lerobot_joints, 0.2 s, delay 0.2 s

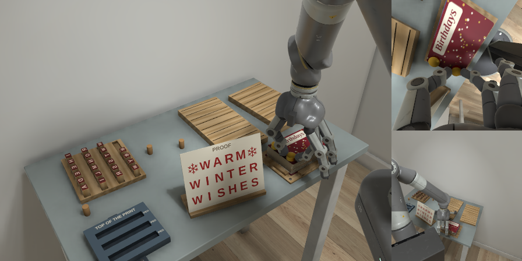R joints -12 31 -77 140 34 50 96, 244 -283 67, 0 0 -100, -87 50 0, 18, tips 0 -23 175, 30 95 176, 0 19 177, -30 94 176. Torso joints 698. Base. Camera 445 464 692, 5 -80 -60, -100 -4 -2
{"j1.pos": -12.3, "j2.pos": 30.7, "j3.pos": -77.1, "j4.pos": 139.8, "j5.pos": 33.8, "j6.pos": 50.1, "j7.pos": 96.1, "grip.pos": 12, "thumb_x.pos": 0.0, "thumb_y.pos": -23.0, "thumb_z.pos": 175.1, "index_x.pos": 30.3, "index_y.pos": 95.1, "index_z.pos": 176.4, "middle_x.pos": 0.0, "middle_y.pos": 18.5, "middle_z.pos": 177.3, "ring_x.pos": -30.3, "ring_y.pos": 94.3, "ring_z.pos": 176.2, "t1.pos": 698.4, "forward.pos": 0.0, "left.pos": 0.0, "turn_left.pos": 0.0}

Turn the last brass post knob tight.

{"j1.pos": -13.3, "j2.pos": 33.2, "j3.pos": -78.8, "j4.pos": 140.1, "j5.pos": 36.2, "j6.pos": 52.2, "j7.pos": 102.3, "grip.pos": 2, "thumb_x.pos": 0.0, "thumb_y.pos": -8.6, "thumb_z.pos": 170.1, "index_x.pos": 30.3, "index_y.pos": 94.7, "index_z.pos": 176.6, "middle_x.pos": 0.0, "middle_y.pos": -3.6, "middle_z.pos": 168.2, "ring_x.pos": -30.3, "ring_y.pos": 94.2, "ring_z.pos": 176.3, "t1.pos": 698.3, "forward.pos": 0.2, "left.pos": 0.0, "turn_left.pos": 0.0}
